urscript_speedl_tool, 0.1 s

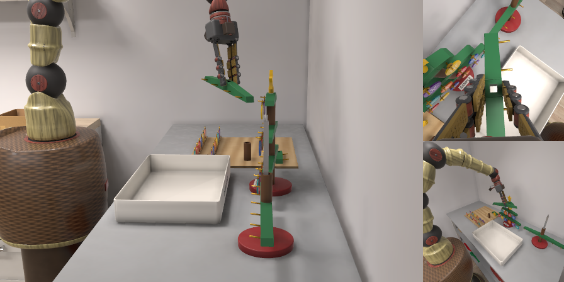R 46 200 1451, 10 93 -35, -84 -11 -53, 27. Base. Camera 1410, -1 26 97, 100 3 0

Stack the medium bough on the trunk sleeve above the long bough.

speedl(in_tool([0.186, 0.015, 0.041, -0.20, 0.11, 0.66]), a=5)
rq_move(219)
set_base([0.000, 0.000, 0.00])
